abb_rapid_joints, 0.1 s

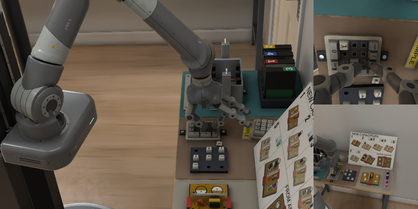R joints -68 34 -45 115 25 46 -25, 505 248 49, 10 3 -99, 97 22 11, 16, tips 0 -20 174, 30 124 157, 0 20 178, -30 124 157. Torso joints 688. Camera 812 -1008 1180, -28 73 -63, 95 30 -7
MoveAbsJ [-67.5,34.2,-45.4,115.1,24.7,45.5,-24.6], vmax, fine, tool0;
g_MoveTo 16.4;
Set_thumb [0.0,-19.6,173.6];
Set_index [30.3,124.4,157.2];
Set_middle [0.0,20.1,178.0];
Set_ring [-30.3,124.3,157.1];
Set_torso [687.7];

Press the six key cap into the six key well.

MoveAbsJ [-68.2,34.1,-47.3,113.6,22.5,49.7,-25.3], vmax, fine, tool0;
g_MoveTo 5.0;
Set_thumb [0.0,-16.6,172.6];
Set_index [30.3,119.4,161.2];
Set_middle [0.0,6.1,173.0];
Set_ring [-30.3,119.3,161.1];
Set_torso [685.4];
